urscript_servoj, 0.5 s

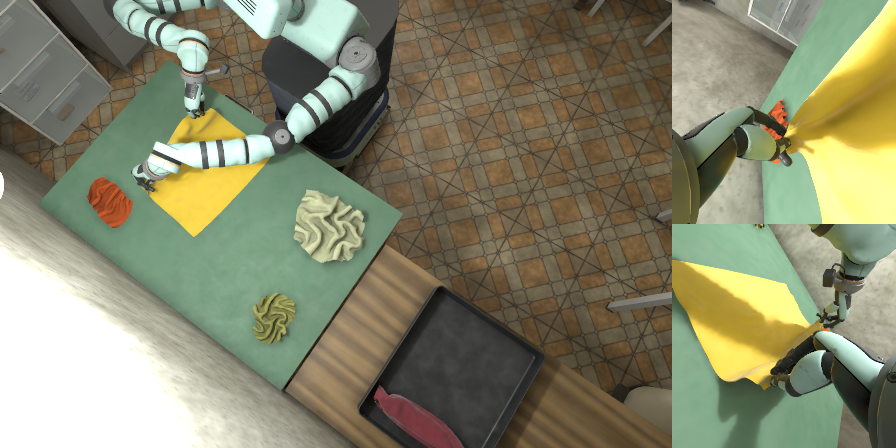R joints 110 67 -58 134 108 -112 112, 509 -102 67, -2 -6 -100, 97 26 -3, 0, tips 11 31 104, 18 40 105, 6 42 105. L joints 114 18 -46 41 90 -75 -13, 770 -78 59, 32 9 -94, -33 94 -3, 0, tips 15 -51 99, 18 -62 104, 5 -28 99. Torso joints 38. Base. Camera 798 600 1245, -20 -15 -97, -57 82 -1
servoj([1.9246, 1.1737, -1.0190, 2.3467, 1.8773, -1.9513, 1.9577]) # right
rq_move(255) # right
set_thumb([0.011, 0.031, 0.104]) # right
set_index([0.018, 0.040, 0.105]) # right
set_middle([0.006, 0.042, 0.105]) # right
servoj([1.9974, 0.3133, -0.8074, 0.7138, 1.5723, -1.3006, -0.2340]) # left
rq_move(255) # left
set_thumb([0.015, -0.051, 0.099]) # left
set_index([0.018, -0.062, 0.104]) # left
set_middle([0.005, -0.028, 0.099]) # left
set_torso([0.038])
set_base([0.000, 0.000, 0.0000])

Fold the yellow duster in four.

servoj([2.1473, 1.0109, -1.1446, 2.2360, 2.0079, -2.0810, 2.1077]) # right
set_thumb([0.017, 0.063, 0.086]) # right
set_index([0.015, 0.018, 0.092]) # right
set_middle([0.004, 0.031, 0.098]) # right
servoj([1.9982, 0.3799, -0.7462, 0.7346, 1.6592, -1.3767, -0.2213]) # left
set_thumb([0.017, -0.067, 0.087]) # left
set_index([0.017, -0.045, 0.100]) # left
set_middle([0.005, -0.027, 0.098]) # left
set_base([0.000, 0.000, 0.0002])
